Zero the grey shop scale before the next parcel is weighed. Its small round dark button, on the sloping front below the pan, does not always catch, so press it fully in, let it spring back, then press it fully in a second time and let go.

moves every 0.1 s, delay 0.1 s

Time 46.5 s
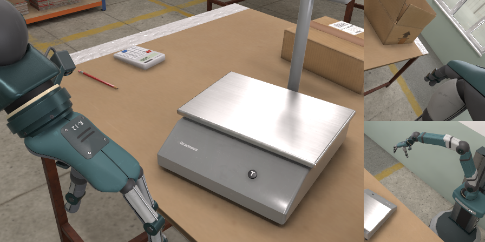C534 R481594339500600500588500452096t515488623i521606624m504606625e377532393

hold
Rt507504501i500503499m500501500
Rt537527501i501509496m500509499
Rt558557487i503525486m500522495
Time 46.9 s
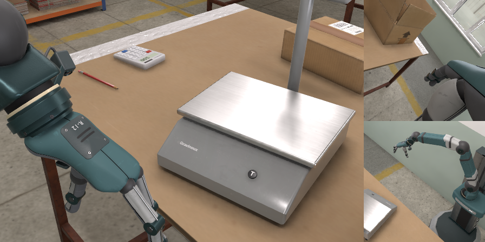C534 R481594339500600500588500452096t516489623i521606624m504606625e377532393

Rt550582467i505530479m500539482
Rt510588453i504528478m500535479
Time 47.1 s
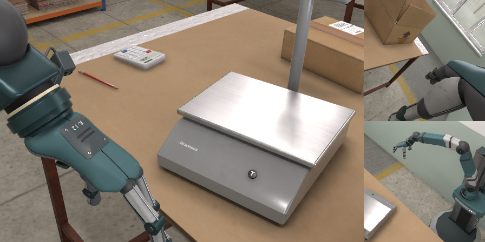C534 R481594339500600500588500452095t539501625i522611622m504612625e377532393

Rt485562464
Ri501505495
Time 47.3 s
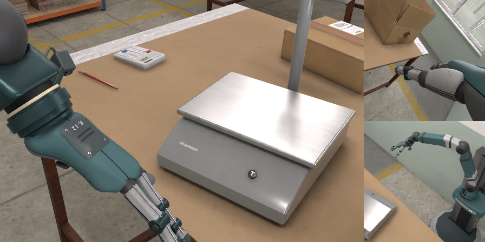C534 R481594339500600500588500452065t580555603i525631610m504638615e377532393

Rt488510495i499497503m501500500
Rt495495505i493473520m500479515
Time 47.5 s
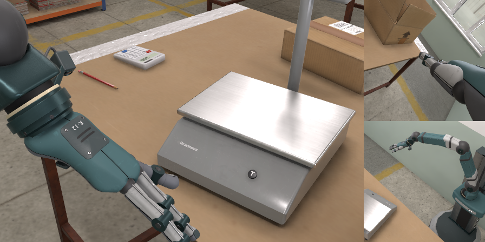C534 R481594339500600500588500452033t563598578i526642600m504651604e377532393

Rt492479511i490441527m500425517
Rt483465511i493421519m501400482
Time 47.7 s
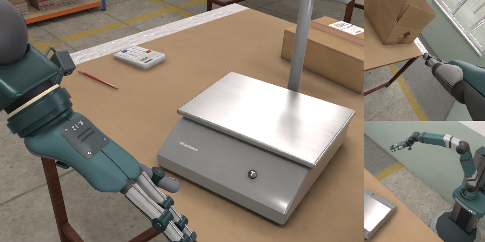C534 R481594339500600500588500452028t560601577i525638603m504650605e377532393

Rt471456500i498438506m502421455
Rt473464494i501465497m502467455
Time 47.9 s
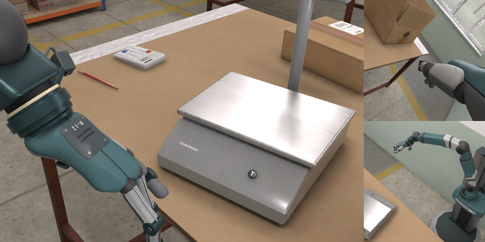C534 R481594339500600500588500452000t554588586i517601625m504600625e377532393

Ri500489498
Rt490489497i500497499
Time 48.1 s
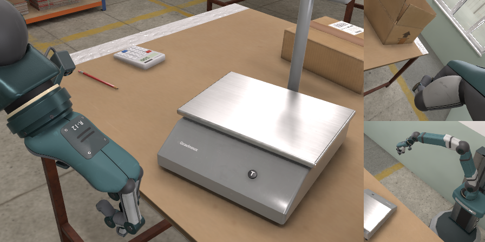C534 R481594339500600500588500452000t536562587i517558627m505546586e377532393

Rt497497498i500498499
R503501504500499500500t497497498i501495499
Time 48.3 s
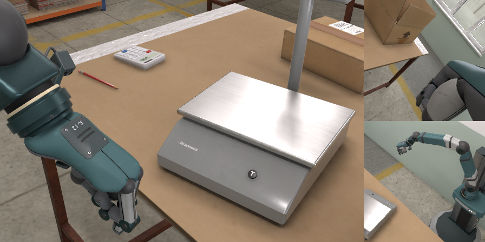C534 R481594339500600500588500452000t525548582i517553626m506544575e377532393

R507503509500498500500i500497499
R514506519500497498500
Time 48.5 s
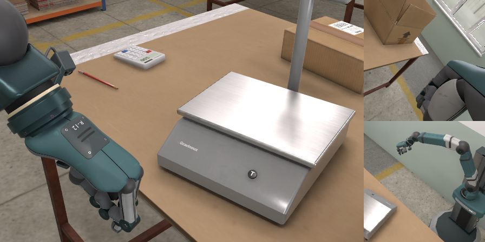C534 R481594340500600500588500452000t522546581i517551625m506544575e377532393

R521509528500496496500i500498500
R525512536501497494500i500498500
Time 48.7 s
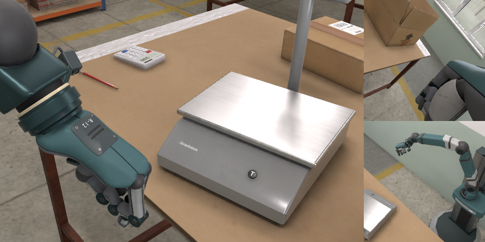C534 R484596343501600500589499454000t521544580i517548624m506544575e378532393

R528515540502498492500i500499500
R529516542503500488500
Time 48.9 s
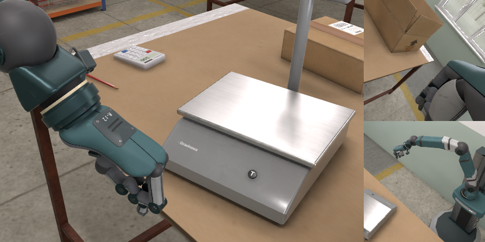C534 R489598350505600500590496456000t521544580i517548625m506544575e380532395

R529517543504501486500
R528517543505501485500
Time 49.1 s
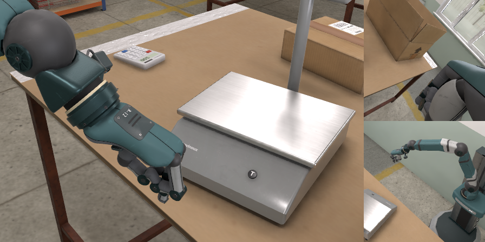C534 R495601358512599502589490456000t521544580i517548624m506544575e381533397

R528518542506502484500
R528519542508502483500
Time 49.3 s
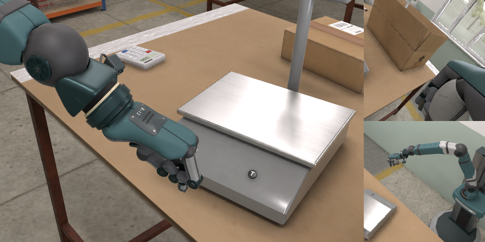C534 R500604365520598505588484456000t521544580i517548625m506544575e383533399

R528520542509501483500
R528522541509500484500
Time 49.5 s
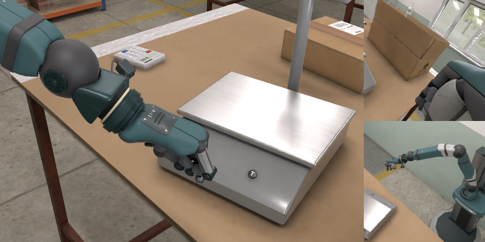C534 R508608375534594510584474453000t521544580i517548625m506544575e385534401

R528523540509500485500
R527524538508499488500
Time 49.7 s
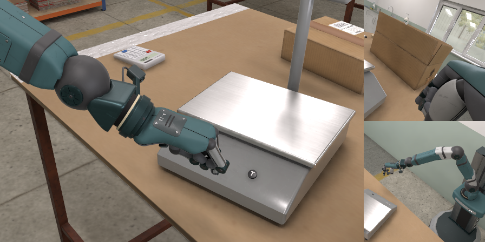C534 R513611382542590514582470451000t521544580i517548625m506544575e389536402

R526525536507498490500
R523525532506498492500
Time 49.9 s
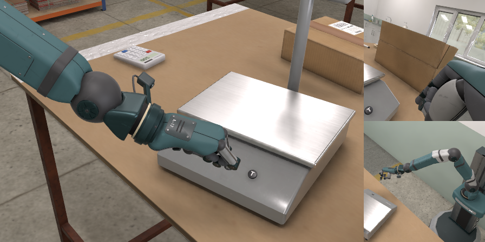C534 R520617392552583521578464449000t521544580i517548625m506544575e394540404

R519525526504498495500
R514520519502498497500
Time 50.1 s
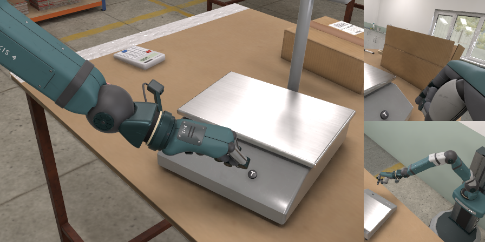C534 R524621397555580524577462449000t521544580i517548625m506544575e400544405

R508515512
R503508507500499499500
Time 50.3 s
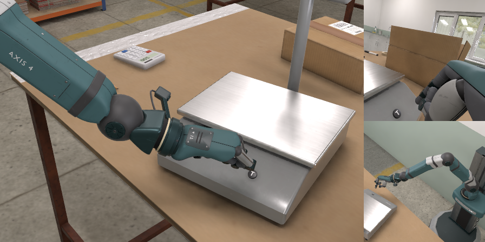C534 R528627403557577528577461450000t521544580i517548625m506544575e404548406

R501503503
hold
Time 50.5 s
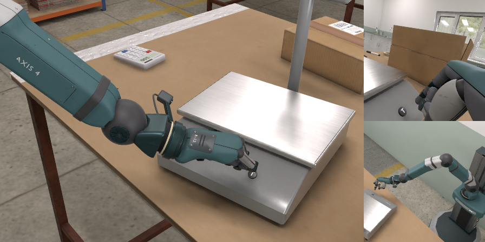C534 R529629404557577528577461450000t521544580i517548625m506544575e405549407

hold
R500501500
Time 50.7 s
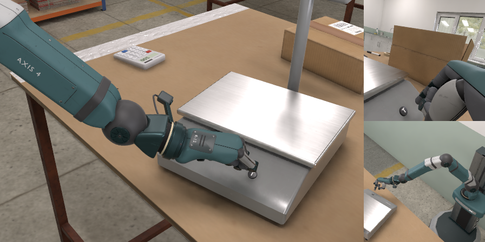C534 R529629405557577528577461450000t521544580i517548625m506544575e405549407

R501504502
R503508505500499500500
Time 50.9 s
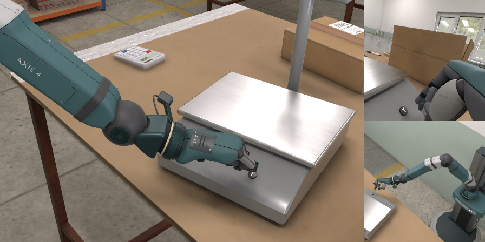C534 R529629405557577528577461450000t521544580i517548625m506544575e405550407

R505511507
R505513508500499500500
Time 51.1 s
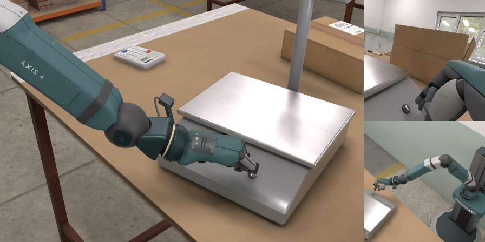C534 R530631406557577529578461451000t521544580i517548625m506544575e406551407

R504513507500499500500
R503510506500499500500
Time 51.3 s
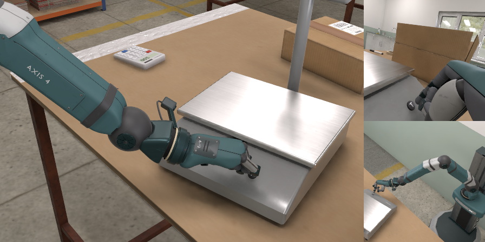C534 R531634408557577529578461452000t521544580i517548625m506544575e408552407

R502507504
R502505503
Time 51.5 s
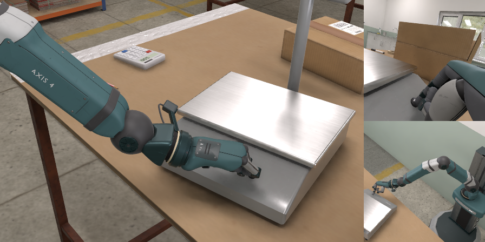C534 R532636409557577530578461452000t521544580i517548625m506544575e409554408

R502504502
hold
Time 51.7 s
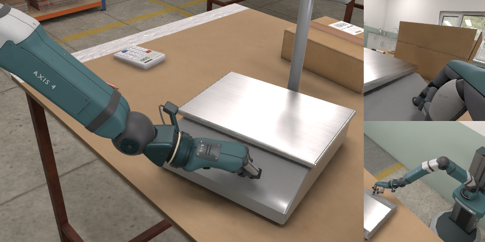C534 R532637409557577530578461452000t521544580i517548624m506544575e410555408

R501503501
hold
Ri500501500
hold
